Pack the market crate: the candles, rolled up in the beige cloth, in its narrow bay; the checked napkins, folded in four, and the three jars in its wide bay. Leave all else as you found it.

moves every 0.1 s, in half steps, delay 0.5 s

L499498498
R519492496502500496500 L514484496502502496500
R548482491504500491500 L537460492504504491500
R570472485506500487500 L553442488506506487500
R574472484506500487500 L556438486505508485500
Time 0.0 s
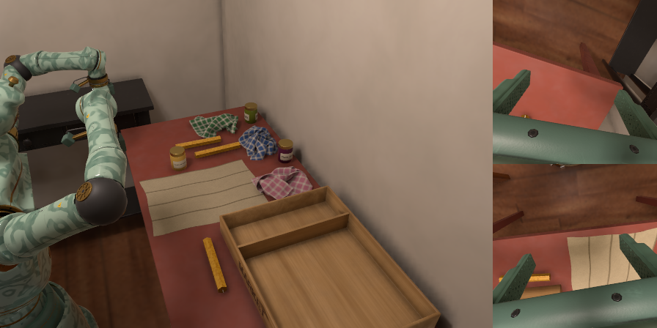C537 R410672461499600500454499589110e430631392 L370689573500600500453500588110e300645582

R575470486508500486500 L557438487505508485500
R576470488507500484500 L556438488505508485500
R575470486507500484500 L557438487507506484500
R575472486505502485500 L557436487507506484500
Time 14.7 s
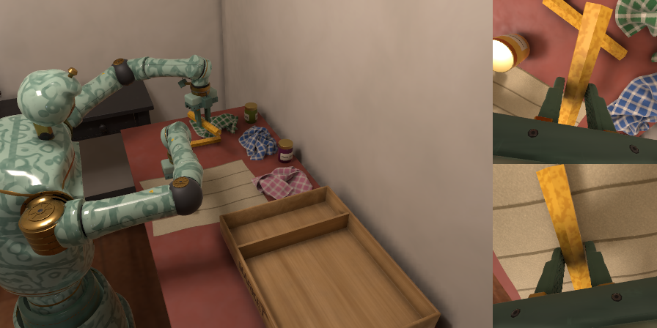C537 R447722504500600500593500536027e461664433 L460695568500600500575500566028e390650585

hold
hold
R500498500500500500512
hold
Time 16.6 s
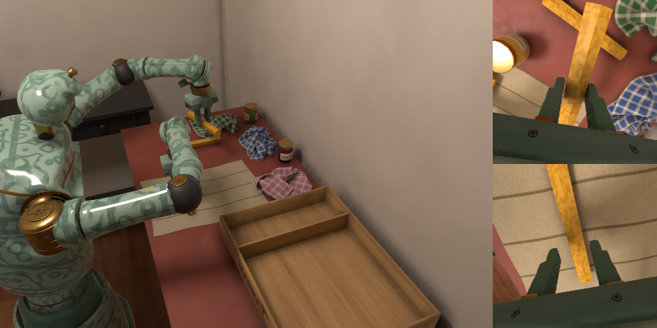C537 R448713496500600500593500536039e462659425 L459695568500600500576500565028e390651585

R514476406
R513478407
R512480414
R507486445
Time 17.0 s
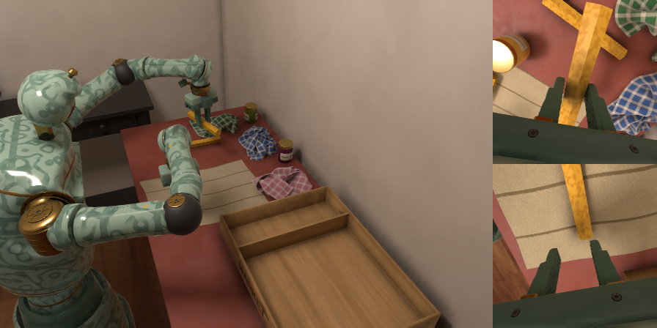C537 R451709478500600501593499536039e463657406 L459695568500600500576500565028e390651585

R503494477
hold
hold
L499500463500508500500
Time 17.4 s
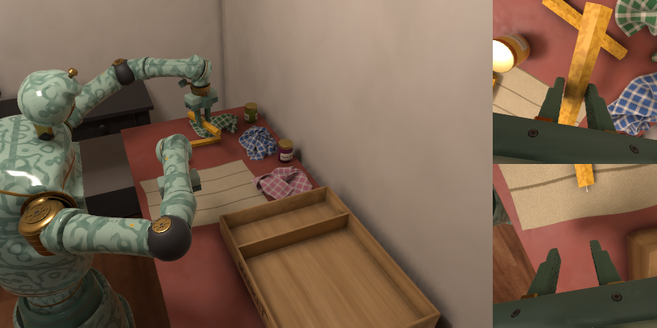C537 R453704459500600501593499536039e458655386 L459695568500600500576500565028e390651585

L500504428500514500500
L501508411500518500500
L501508411500520500500
L502508413500520500500
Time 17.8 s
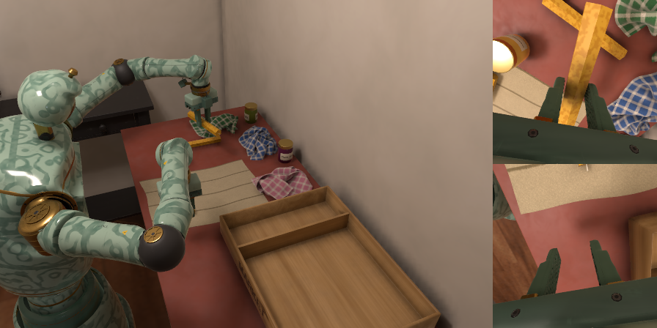C537 R454703456500600500593500536039e457654384 L460695568500600500576500565028e390651585

L502508413500520500500
L501508411498518501500
L500508412498518501500
L501508414499520498500
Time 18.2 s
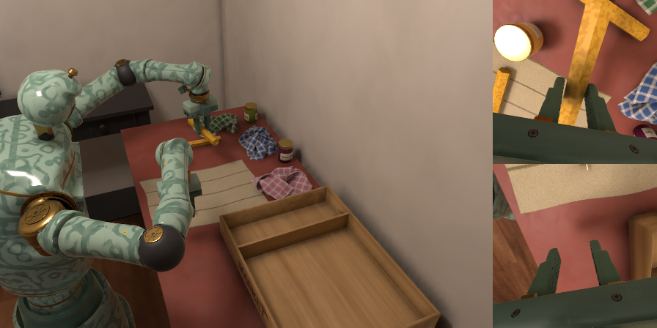C537 R454703456500600500593500536039e457654384 L460696554500600500582500557028e393650583

L500512417499518498500
L496526426500512500500
L491542441
L486552448
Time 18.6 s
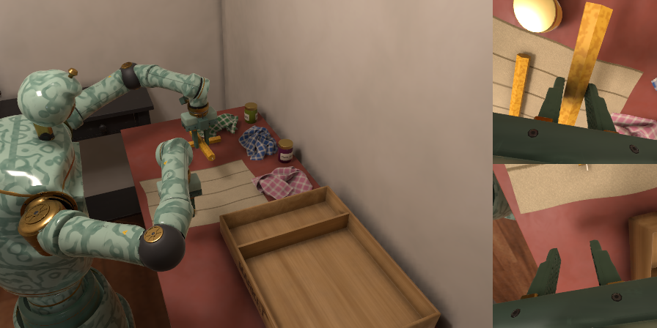C537 R454703456500600500593500536039e457654384 L460699534499600500590500544028e401650574

L485552451
L486552448
L488548451
L491530468
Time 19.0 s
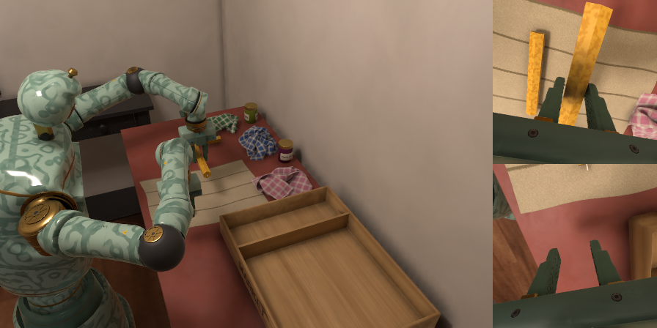C537 R454703456500600500593500536039e457654384 L460704519500600501593500535028e407652567

L496510489
hold
L498498501
L500502500
